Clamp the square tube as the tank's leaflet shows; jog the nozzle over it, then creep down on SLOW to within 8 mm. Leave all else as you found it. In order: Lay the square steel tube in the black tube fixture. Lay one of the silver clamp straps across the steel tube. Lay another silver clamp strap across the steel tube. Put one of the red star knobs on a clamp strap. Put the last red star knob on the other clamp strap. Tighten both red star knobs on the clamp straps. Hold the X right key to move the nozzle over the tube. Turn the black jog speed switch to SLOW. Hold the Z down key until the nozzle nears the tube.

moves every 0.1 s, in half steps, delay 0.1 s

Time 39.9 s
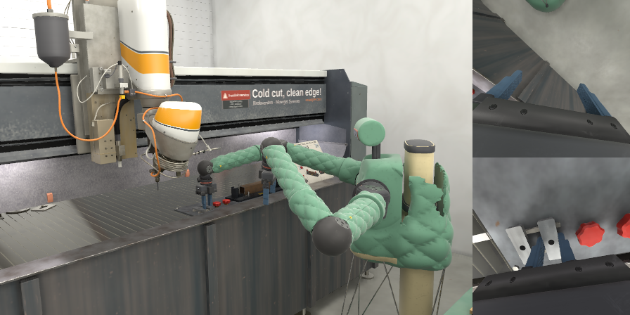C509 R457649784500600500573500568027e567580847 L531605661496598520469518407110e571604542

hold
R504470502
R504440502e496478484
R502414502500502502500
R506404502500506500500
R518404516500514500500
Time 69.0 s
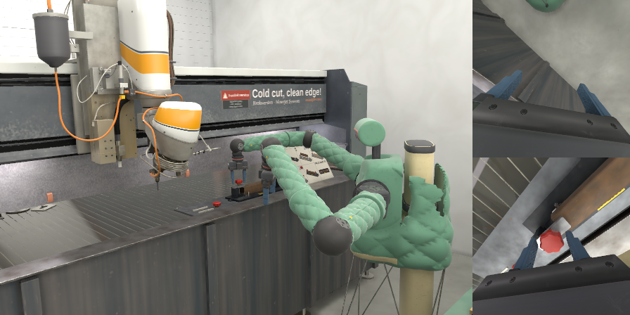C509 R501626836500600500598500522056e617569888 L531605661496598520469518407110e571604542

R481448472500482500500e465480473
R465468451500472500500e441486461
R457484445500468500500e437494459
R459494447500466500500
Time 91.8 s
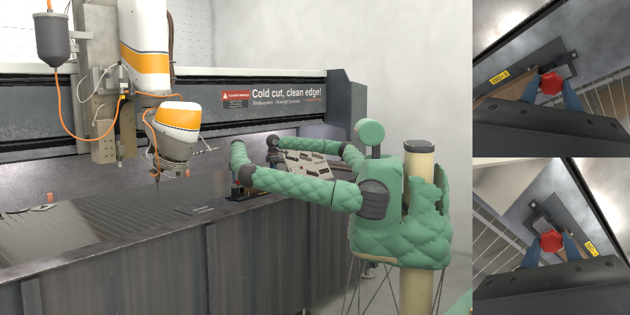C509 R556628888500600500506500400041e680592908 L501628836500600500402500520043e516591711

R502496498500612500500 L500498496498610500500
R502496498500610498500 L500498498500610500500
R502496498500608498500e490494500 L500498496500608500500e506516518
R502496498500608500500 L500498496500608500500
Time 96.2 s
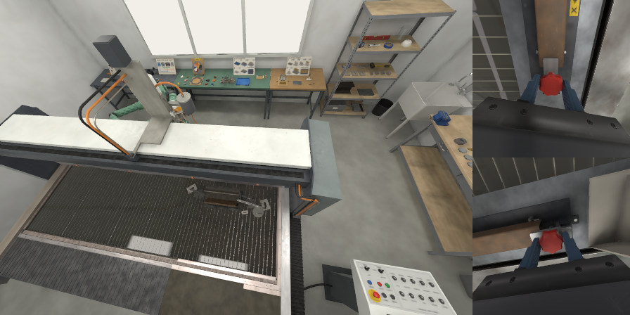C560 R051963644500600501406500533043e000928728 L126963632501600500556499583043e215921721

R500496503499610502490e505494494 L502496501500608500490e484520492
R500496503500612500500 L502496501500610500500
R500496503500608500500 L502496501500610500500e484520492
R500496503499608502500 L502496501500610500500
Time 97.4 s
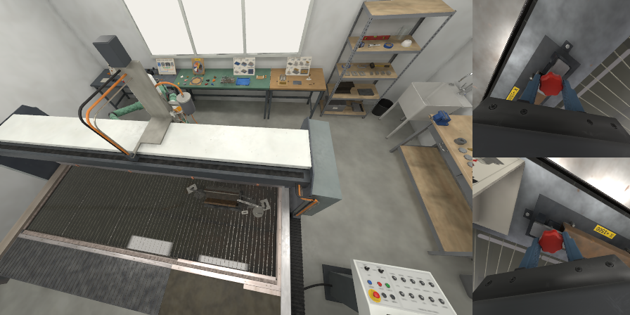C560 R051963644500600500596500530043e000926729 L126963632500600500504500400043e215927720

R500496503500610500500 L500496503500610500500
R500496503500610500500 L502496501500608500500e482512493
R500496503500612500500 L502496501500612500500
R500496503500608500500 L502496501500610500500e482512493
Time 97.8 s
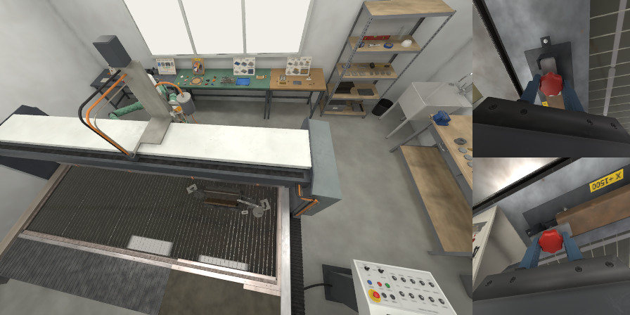C560 R051963644500600500586500448043e000926729 L126963632500600500429500430043e215928720

R500496503500608500500 L500496503501608498500
R500496503500610500500e508492494 L502496501501610498500e481508495
R500496503500594500510 L500496503501594498510
R502496501500518500509 L500496503500518500500e484474500
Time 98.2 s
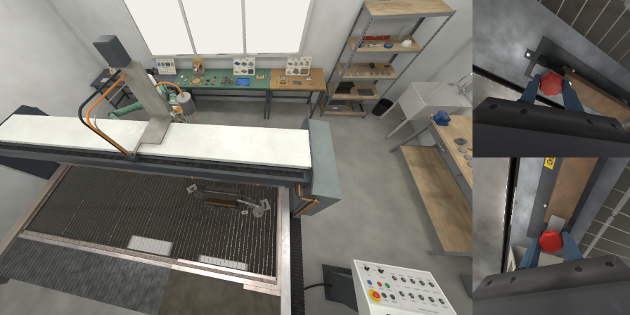C560 R051963644500600500521500402043e000925729 L126963632500600500400500505043e215929720

R502496501500434500500 L500496503500434500500e486466501
R500496503500396500500 L502494504498396499500
R502496504500388500500 L502500504500388500500e483494496
R503498503500388500500e508500491 L502498501500390500500
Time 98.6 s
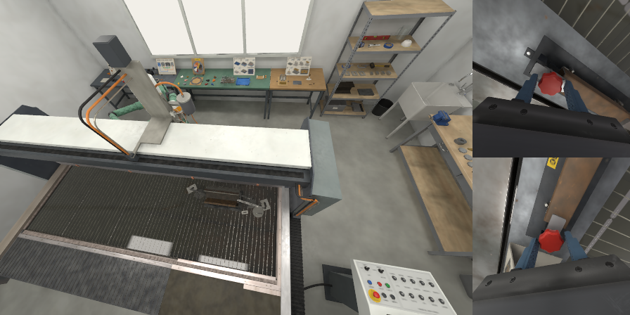C560 R050963644500600500563500422052e000926729 L125963632500600500409500459053e215923721

R502494501500392500500 L502494504500392500500
R500494503500390500500 L501496506500388500500
R502498504500390500500e505502491 L502498504500390500500e481500495
R502498504500390500500 L500498503500390500500
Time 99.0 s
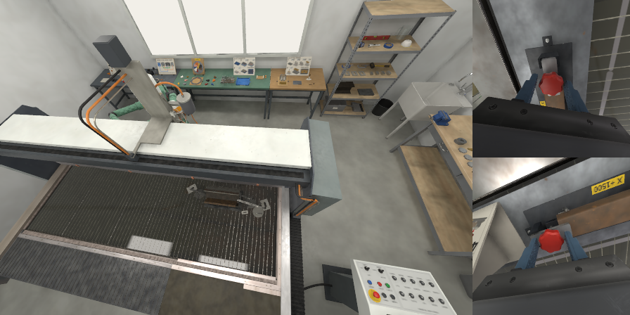C560 R051963644500600500600500493052e000926729 L126963632500600500468500405053e215921721

R500494503500390500500 L500494503500390500500e481492498
R500496503500392500500 L500496503500392500500
R502496501500392500500e508498491 L502494501500392500500
R502496501500390500500 L503498503500390500500e484496497
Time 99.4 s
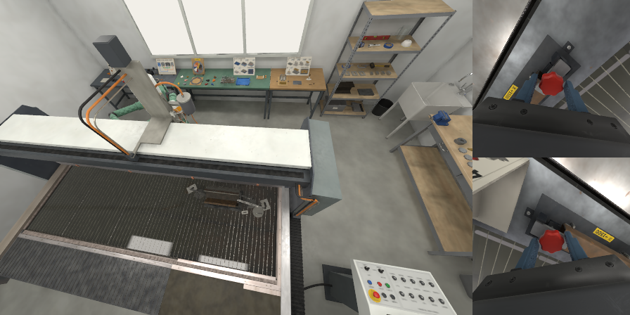C560 R051963644500600500572500570052e000927728 L125963632500600500549500413053e215918722

R502494504498388499500 L502498504500388500500
R502496504500390500500 L500496503499392502500e483496496
R500498503500390500500 L500496503497392500500
R502496501500392500500e506502492 L503494503498392499500e481490498
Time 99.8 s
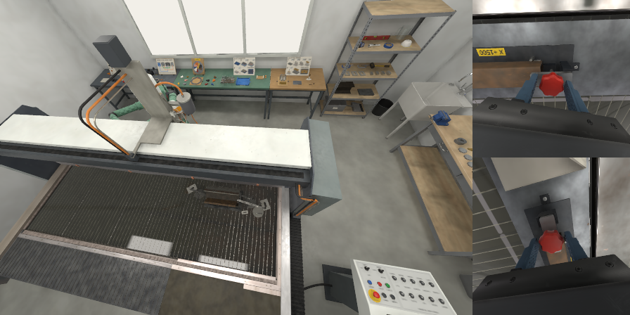C560 R051963644500600500496500600052e000928728 L125963632500600500598500478053e215914723

R500496503500390500500 L502496504500388500500
R502496504500390500500 L500496503499388502500e480492496
R502498504500390500500 L502498501499390502500
R502496501500392500500e508498491 L500494503500392500500e480496496
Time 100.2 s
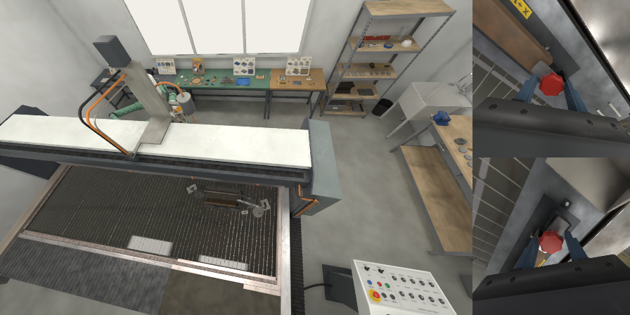C560 R051963644500600500423500564052e000929728 L126963632501600500581500558053e214910724

R502496501500390500500 L502498504500390500500e480494496
R502494504500390500500 L502496504499392502500e480490496
R502496504500398500500 L502496504499398502500
R502496501500436500500 L500496503500436500500
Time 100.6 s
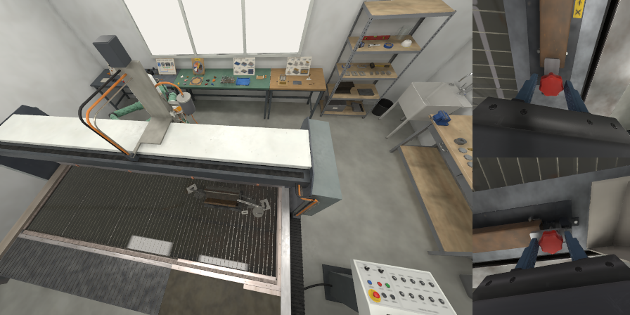C560 R051963644500600500401500486052e000929728 L126963632500600500512500599053e213906725

L500498503500478500500
hold
R502496504500500500500
hold
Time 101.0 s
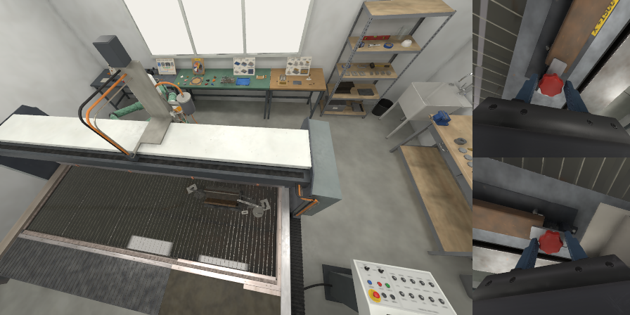C560 R051963643500600500405500469052e000929728 L125963632500600500493500600053e213905725

hold
hold
hold
L500496503
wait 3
R500496503499546502460 L500498503500546500460e485520490
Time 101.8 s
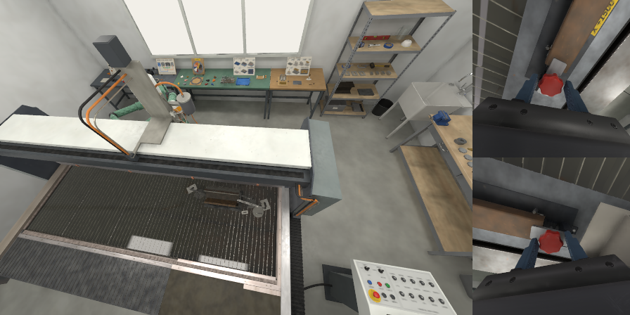C560 R051963644500600500405500469052e000929728 L125963632500600500494500600053e213905725

R500496503499592502460 L500498503500592500460
R503496503500608500460e506494492 L502498504500608500460e487530487
R502496501500610500460 L503496503500610500490
R500496503500608500490 L502498501500608500490e487532487
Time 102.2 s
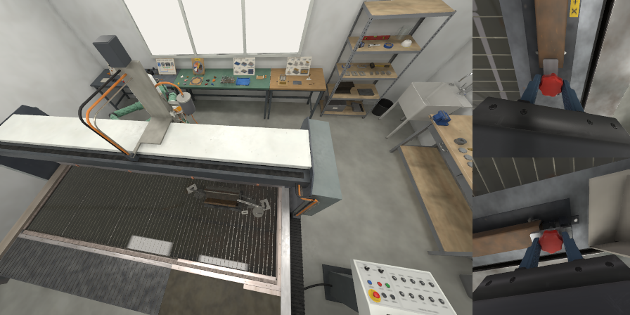C560 R051963644500600500406500534042e000928728 L125963632500600500557500582042e214909724

R500496503500608500490 L502496501500608500490
R500496503500608500490e505496494 L500496500500608500500e484532487
R502496501500608500500 L500496500500608500500
R502496501500608500500 L500496500500608500500e483526489
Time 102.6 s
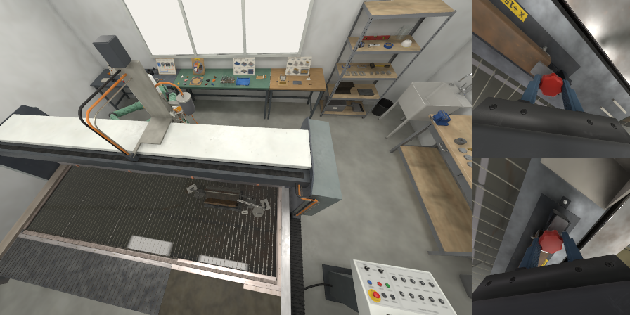C560 R051963644500600500461500592042e000928728 L126963632500600500599500514041e215914723

R502496501500610500500 L499496502500610500500
R502496501500608500500e505492494 L497496500500610500500e482524490
R502496501499610502500 L497496500500610500500
R500496503499608502500 L496496502500608500500e482522490
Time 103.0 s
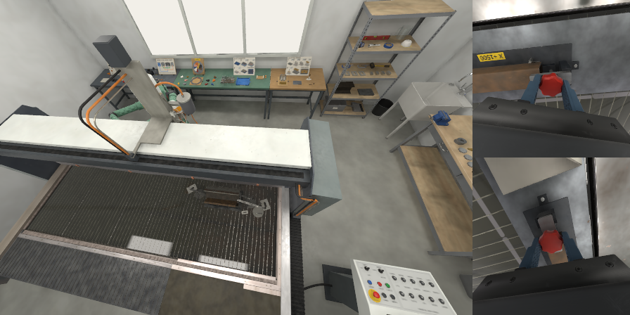C560 R051963644500600500542500591042e000927728 L126963632501600500577500436041e215917722

R502496501500610500500 L496496502500610500500
R502496501500612500500e506494492 L496496502500612500500e482524490
R502496501499610502500 L496496502502610501500
R502496501499610502500 L495496503502612501500e482522490
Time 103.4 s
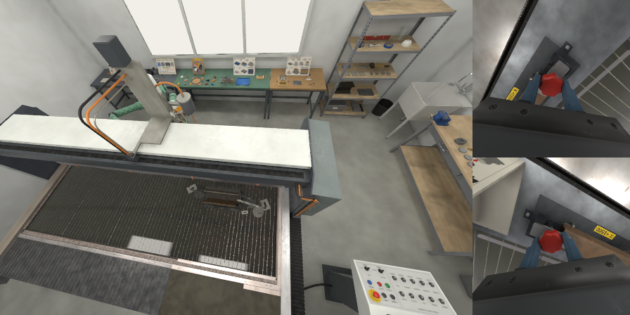C560 R051963644500600500595500530042e000927729 L126963632501600500505500400041e215921721

R502496501499612502500 L495496503502612501500
R502496501499612502500 L495496503502610501500e481518492
R500496503499608502500e509492492 L496496505500608500500
R500496503499610502500 L495496506501610498500
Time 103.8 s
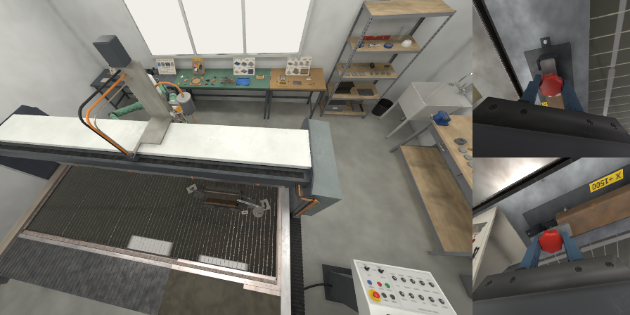C560 R051963644500600500586500449042e000926729 L126963631500600499429500429041e216922721

R500496503499610502500 L495496506501612498500e479520491
R500496503500610500500 L496496507501612498500e481514492
R502496501500594500510 L498496506501594498511e479510494
R500496503500518500500 L499496507501518498500
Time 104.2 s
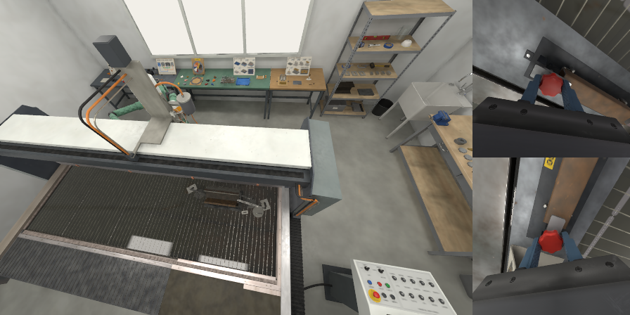C560 R051963644500600500521500402042e000925729 L126963631500600500400500504041e216924720

R500496503500434500500 L501496506501436498500
R502496504500398500500e509498489 L501496506501398498500e481500495
R503498503500392500500 L503498503500390500500
R503496503500390500500 L503496503500388500500e484496497
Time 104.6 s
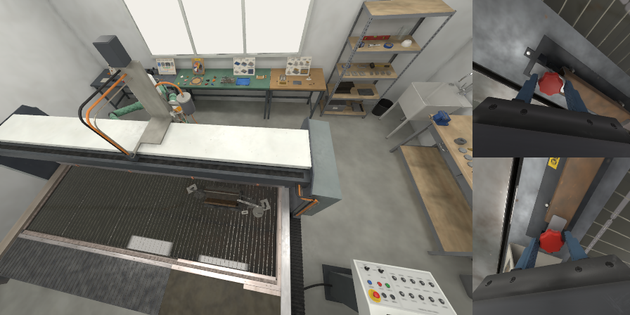C560 R051963644500600500562500421052e000926729 L125963632500600500408500460052e215923721

R502498501500388500500 L503498503500388500500
R502494501500390500500e506500492 L500496503498392499500e483496496
R500496503499392502500 L500496503500392500500
R502496504499390502500 L500494503500390500500e481494498
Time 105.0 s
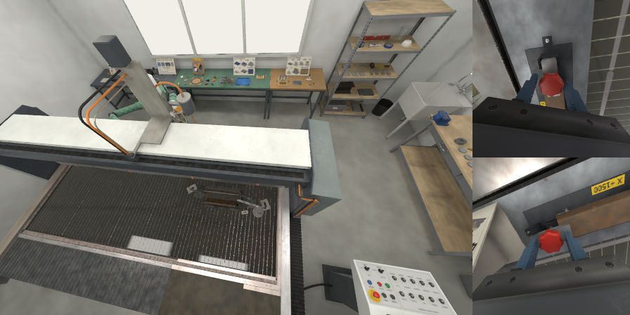C560 R051963644500600500600500494052e000926729 L126964632501600500469500405052e215921721

R502498504500390500500e508500491 L502498504500390500500
R500496503501388498500 L500496503500388500500
R500494503500392500500 L503496503500392500500
R500496503500392500500e506502492 L503496503500390500500e483494496
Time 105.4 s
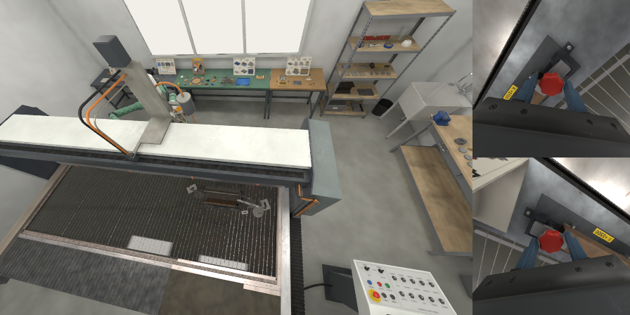C560 R051963644500600500572500570052e000927728 L126963632500600500549500413052e215919722

R503496503500390500500 L500496503499388502500
R502496504500392500500 L500496503497392500500
R500498503500390500500e506502492 L502498504500392500500e481496495
R502496501500390500500 L500496503500390500500
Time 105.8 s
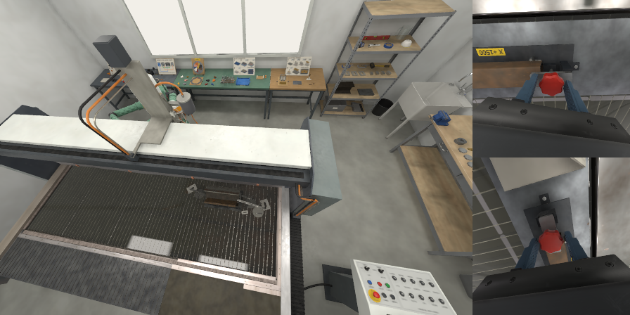C560 R051963644500600500496500600052e000928728 L126964632500600500598500479052e215915722

R500494503500390500500 L500494503500390500500e480494496
R502496504500390500500 L502496504500390500500e481492498
R502496501500390500500 L503496503499390502500
R502496501500390500500e506500492 L502496501499390502500e481492498
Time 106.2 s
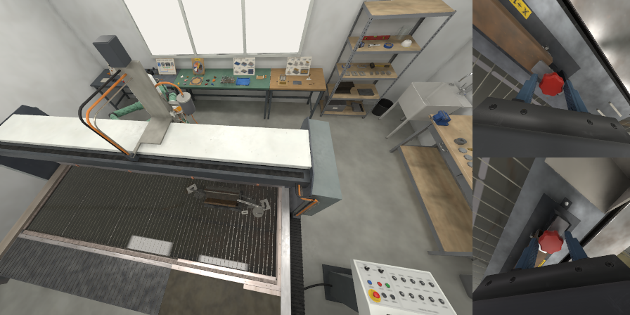C560 R051963644500600500423500564052e000928728 L126963632501600500581499558052e214911723

R502498504500392500500 L502498501500392500500
R502496504500390500500 L500496503500390500500e477490497
R500496503500396500500 L502496504500396500500
R502496501500438500500 L502496504498438499500
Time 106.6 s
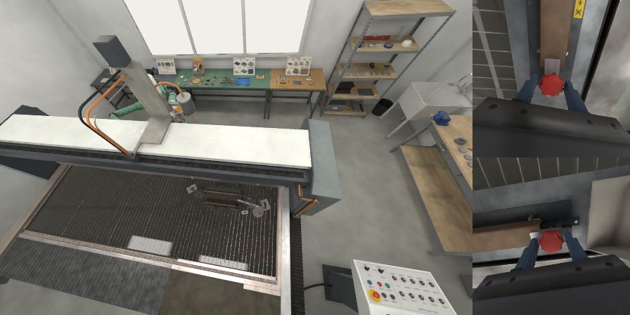C560 R051963644500600500401500486052e000929728 L126963632500600500512500599052e213906724

R502496501500478500500 L500498503500480500500
hold
R502496504
R502496504500510500460 L502496504499508502460
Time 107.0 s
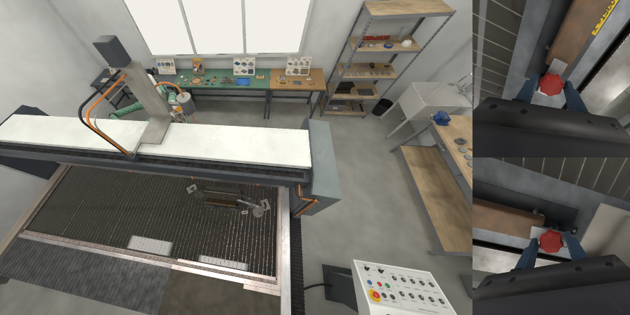C560 R051963644500600500405500468052e000929728 L126963631500600501494499600052e213906724

R500496503500548500460 L502496504499546502460e488520490
R500496503500588500460e505496494 L502498504500588500460
R502496504500604500460 L500498503500604500460
R500496503499608502490e506494492 L500498503500610500490e487536487
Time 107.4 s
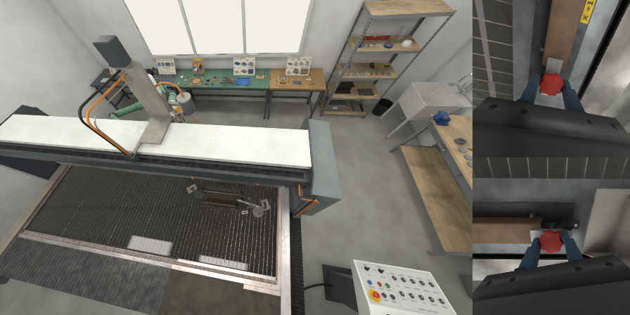C560 R051963644500600500401500513043e000929728 L126963632500600500537500593043e214909724

R500496503500610500490 L500498503500610500490
R500496503500610500490 L500498503500610500490e486532489
R500496503500610500500 L500498503500610500500
R500496503500610500500e508492491 L500498503500612500500e485526490
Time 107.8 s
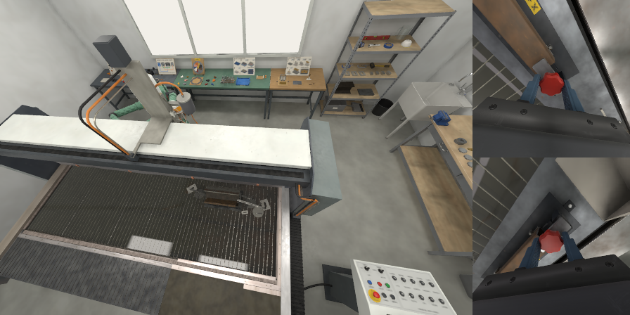C560 R051963644500600500443500582043e000929728 L126963632500600500594500535043e215914723

R500496503500610500500 L500498503500610500500
R500496503500610500500 L500498503500608500500e485528490
R500496503500612500500 L500498503500610500500
R500496503500608500500e508492491 L500498503500608500500e485526490
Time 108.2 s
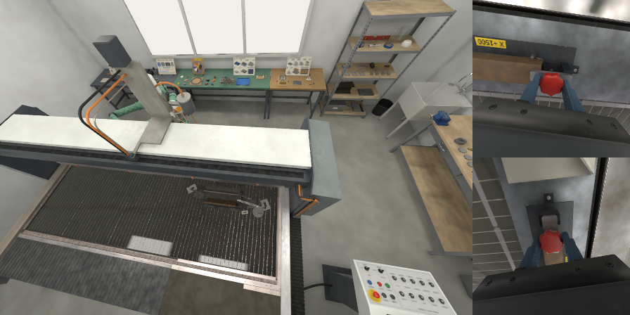C560 R051963644500600500523500597043e000928728 L126964632500600500589500454043e215917722

R500496503500610500500 L500498503500610500500
R500496503500610500500 L500498503500612500500e484520492
R500496503500610500500e506496492 L500498503500612500500
R500496503500610500500 L500498503500610500500
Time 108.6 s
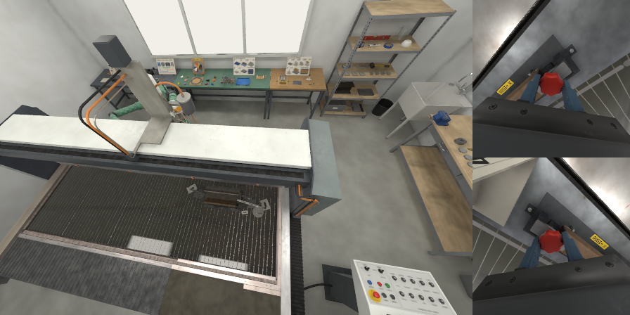C560 R051963644500600500587500549043e000927729 L126964632500600500525500403043e215919721

R502496504500612500500 L500498503500610500500
R502496504500612500500e508494494 L500498503500610500500e484522492
R502496504500608500500 L500498503500610500500
R500496503500610500500 L500498503500610500500e481516492
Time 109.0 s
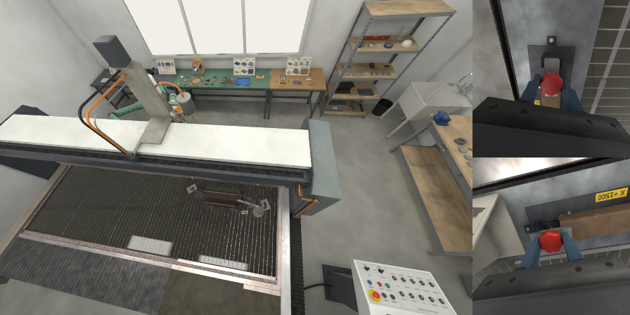C560 R051963644500600500595500468043e000926729 L126964632500600500445500416043e216923721

R500496503500610500500e506496492 L500498503500610500500
R500496503500610500500 L500498503500612500500
R502496504500608500500e505494494 L500498503500608500500
R502496504500594500510 L500498503500592500510
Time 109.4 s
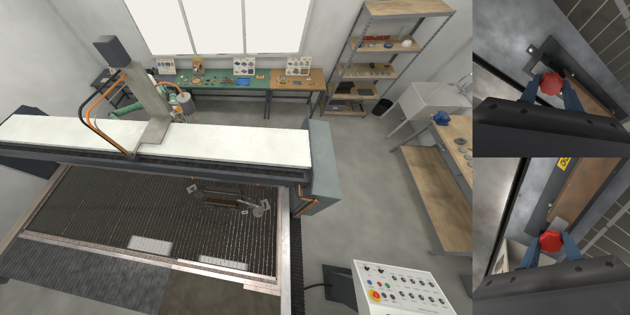C560 R051963644500600500540500408043e000925729 L126964632500600500401500485043e216924720

R502496504500518500500 L500498503500520500509
R502496504500434500500e506500492 L502498504500438500500e484504495
R502498501500398500500 L502496504500400500500
R502496501498388499500 L503494503500392500500e483496496
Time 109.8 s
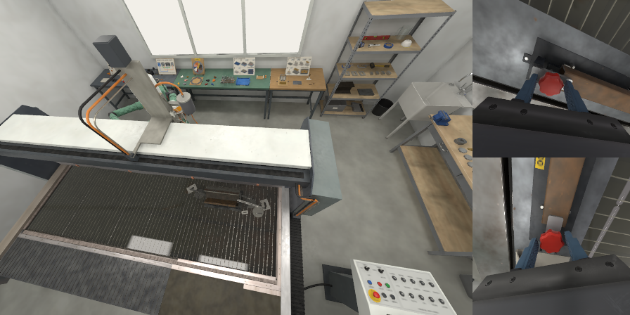C560 R051963644500600500545500411053e000926729 L126964632500600500402500481052e216924721

R502496504500390500500e506500492 L502498501500394500500
R502494504500390500500 L500496503500392500500
R503494503500390500500 L502496504500392500500e484500495
R500498503500388500500 L502496504500394500500
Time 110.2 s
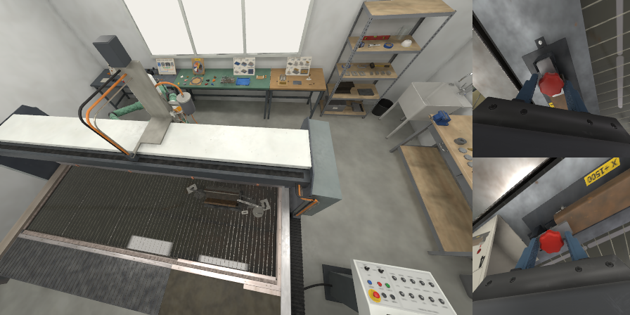C560 R051963644500600500596500473053e000926729 L126964632500600500446500416052e216922721

R500496503500390500500 L500496503500394500500e483496496
R500498503500392500500 L500498503500394500500
R502496501500388500500e506502492 L500494503500392500500e481492498
R500496503500388500500 L502498504500392500500
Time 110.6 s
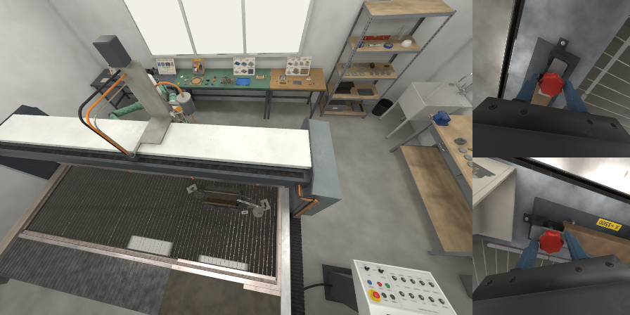C560 R051963644500600500585500553053e000927728 L126964632500600500524500403052e215919721

R502494504500390500500 L503496503500394500500
R502496504500392500500e506500492 L502496501500396500500e483496496
R502498501500390500500 L500496503500394500500
R500496503500390500500 L502496504498394499500e483496496
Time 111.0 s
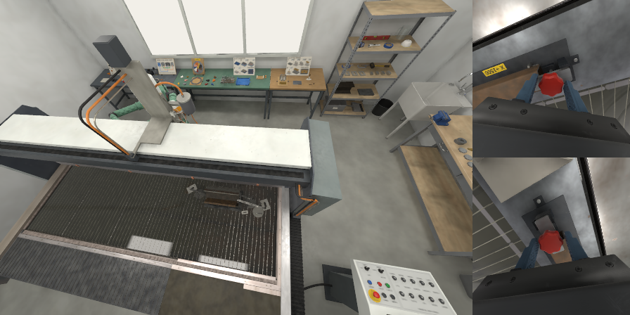C560 R051963644500600500516500599053e000927728 L126964632500600500587500451052e215916722

R500498503500392500500 L502498504500396500500e481494498
R502496501500392500500e506500492 L500496503499402502500
R503496503500390500500 L502496501499438502500
R502494504500390500500 L502496504500478500500
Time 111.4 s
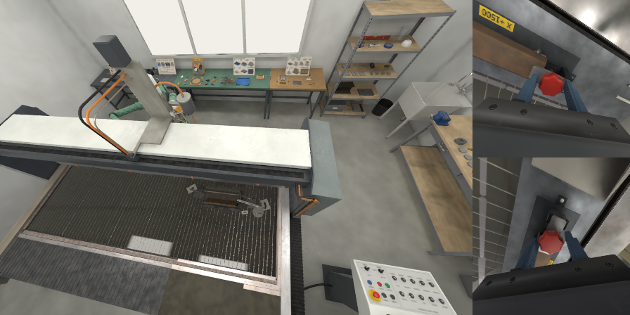C560 R051964644500600500438500579053e000928728 L126964632500600500598500522052e215913723

R500496503502390501500e505504491
R502496501500390500500 L500496503
R503496503500392500500e506498492
R500498503500400500500
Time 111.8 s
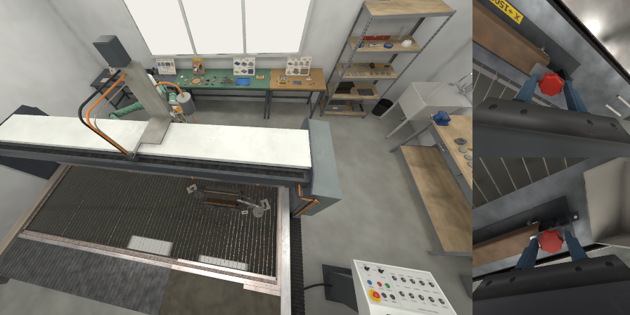C560 R051964644500600500400500506053e000929728 L126964632500600500597499526052e215913723

R500494503500438500500
R500496503500478500500
hold
hold
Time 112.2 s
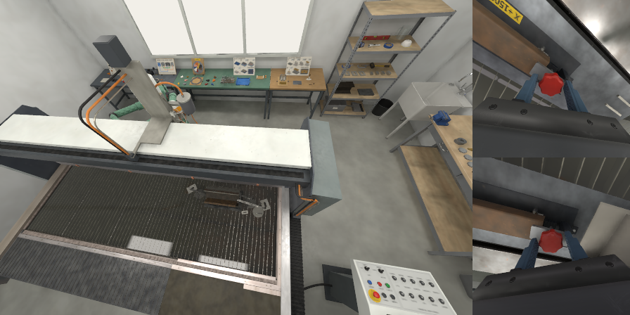C560 R051964644500600500405500468053e000929728 L126964632500600500597499526052e215913723

R503496503500544500460 L500498503500544500460
R503496503500590500460e506494492 L500498503500588500460e485524490
R500496503500604500460 L502498501500600500460
R500496503500606500490 L502496501500602500490
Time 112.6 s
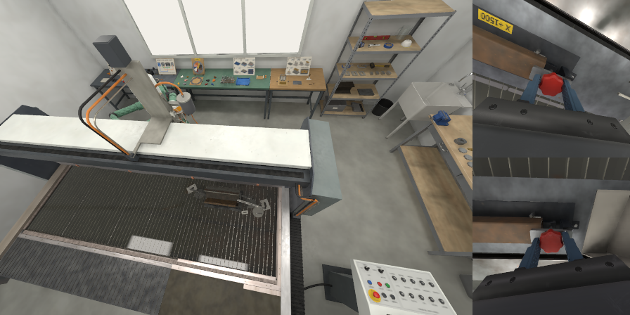C560 R051964644500600500401500511043e000929728 L126964632501600500599499485042e215916722

R500496503500606500490e506496492 L500496503500604500490e486524491
R500496503500606500490 L500496503500602500490
R500496503500606500500 L500496503502602501500e484522492
R500496503500606500500 L500496503502604501500
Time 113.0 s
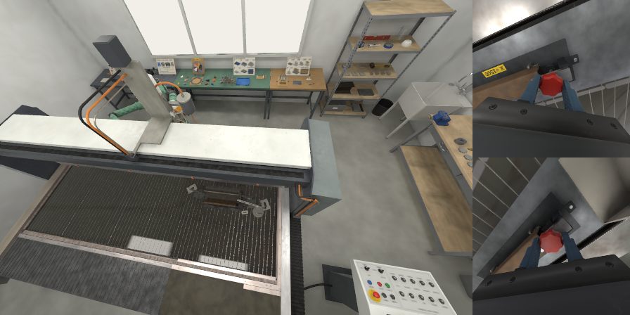C560 R051964644500600500439500579042e000928728 L126964632501600500559499419042e215919722

R500496503500604500500e506492492 L500496503502602501500e484522492
R502496504500606500500 L500496503502604501500
R502496504500606500500 L500496503502602501500e484520492
R502496504500604500500 L500496503502600501500
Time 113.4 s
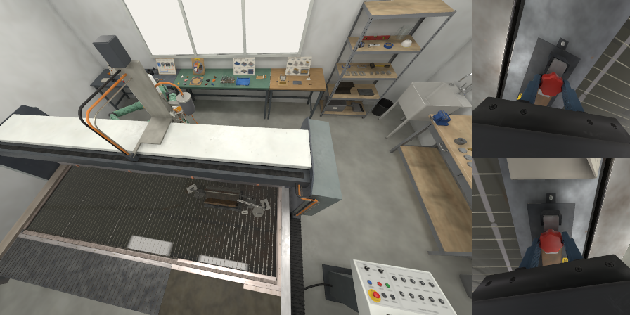C560 R051964644500600500514500599042e000928729 L126964632500600499485500401042e216921721

R502496504500606500500e508496491 L499496504501602498500
R502496504500606500500 L499496504501602498500
R502496504500604500500 L499496504501600498500e479514494
R502496504500604500500e505496494 L501496506501602498500
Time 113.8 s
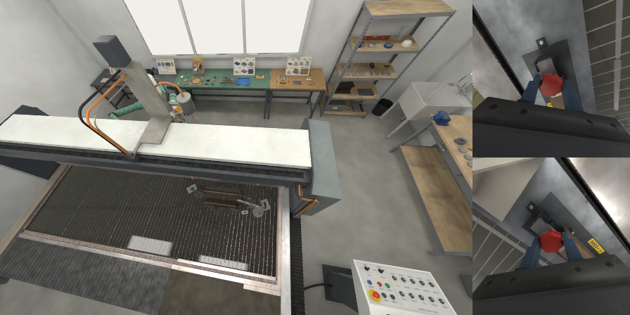C560 R051964644500600500581500559042e000927729 L126964631500600499421500439042e216924721

R502496504500606500500 L501496506501604498500
R502496504500606500500e505494494 L501496506501596498500
R502496504500604500500 L501496506501558498500
R502496504500598500500 L501496506501522498500
